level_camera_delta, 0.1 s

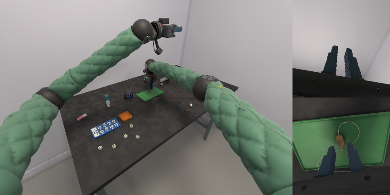R 33 522 899, 0 100 0, 69 0 72, 24. L 151 56 672, 80 0 60, -60 0 80, 16. Camera 1387, 0 56 83, 100 0 0

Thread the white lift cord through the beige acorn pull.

R509458491500500500500 L500500500500500500500
